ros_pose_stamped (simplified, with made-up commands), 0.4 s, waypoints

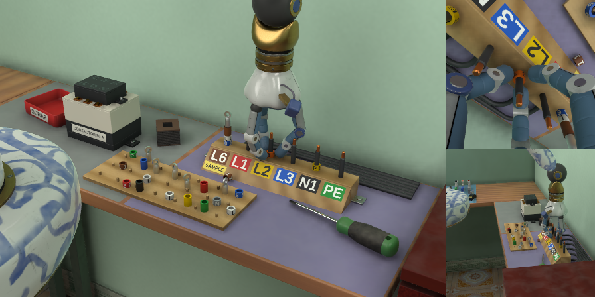R 583 -66 764, 0 0 -100, -41 91 0, 18, tips 0 -17 146, 15 9 146, -15 8 146. Base. Camera -151 -544 1243, 69 54 -48, 62 -78 1
pose: {position: {x: 0.5827, y: -0.0664, z: 0.7638}, orientation: {x: 0.209, y: -0.978, z: 0.000, w: 0.001}}
gripper: {position: 0.0184}
thumb: {thumb_x: 0.0000, thumb_y: -0.0173, thumb_z: 0.1463}
index: {index_x: 0.0149, index_y: 0.0090, index_z: 0.1462}
middle: {middle_x: -0.0146, middle_y: 0.0083, middle_z: 0.1464}
base: {forward: 0.0000, left: 0.0000, turn_left: 0.000}

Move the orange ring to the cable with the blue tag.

pose: {position: {x: 0.5827, y: -0.0667, z: 0.7610}, orientation: {x: 0.209, y: -0.978, z: 0.000, w: 0.001}}
gripper: {position: 0.0109}
thumb: {thumb_x: 0.0000, thumb_y: -0.0131, thumb_z: 0.1461}
index: {index_x: 0.0119, index_y: 0.0070, index_z: 0.1461}
middle: {middle_x: -0.0114, middle_y: 0.0066, middle_z: 0.1462}
